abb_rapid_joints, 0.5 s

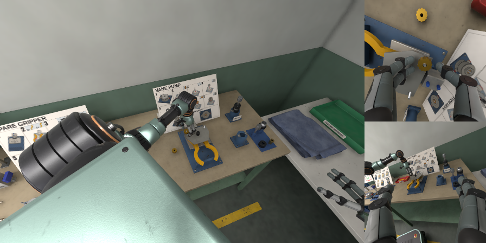R joints 32 18 50 96 -91 12, 601 -176 1147, 16 97 -16, 92 -21 -33, 126, tips 0 -75 146, 12 74 147, -12 74 147. L joints 15 25 77 24 -93 -101, 492 417 977, 0 0 -100, 9 100 0, 42, tips 0 30 145, 12 -29 147, -12 -29 147. Torso joints 945. Base. Head 46 51. Camera 108 55 1701, 44 45 -77, 72 -70 0
T_ROB_R: MoveAbsJ [32.0,17.8,49.8,96.0,-90.9,12.1], vmax, fine, tool0;
T_ROB_R: g_MoveTo 126.1;
T_ROB_R: Set_thumb [0.0,-74.9,145.6];
T_ROB_R: Set_index [11.5,73.6,146.7];
T_ROB_R: Set_middle [-11.5,73.6,146.7];
T_ROB_L: MoveAbsJ [15.0,25.3,77.2,24.3,-92.9,-100.6], vmax, fine, tool0;
T_ROB_L: g_MoveTo 42.5;
T_ROB_L: Set_thumb [0.0,30.4,145.5];
T_ROB_L: Set_index [11.5,-29.0,146.7];
T_ROB_L: Set_middle [-11.5,-29.3,146.7];
Set_torso [945.0];
Set_base [0.0,0.0,0.0];
Set_head [45.8,50.6];

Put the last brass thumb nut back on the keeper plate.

T_ROB_R: MoveAbsJ [31.8,17.8,50.2,96.0,-90.9,12.3], vmax, fine, tool0;
T_ROB_L: MoveAbsJ [4.8,30.4,93.4,27.9,-92.9,-69.3], vmax, fine, tool0;
T_ROB_L: g_MoveTo 42.8;
T_ROB_L: Set_thumb [0.0,30.8,145.4];
T_ROB_L: Set_index [11.5,-29.2,146.8];
T_ROB_L: Set_middle [-11.5,-28.6,146.6];
Set_base [-0.1,0.0,0.0];
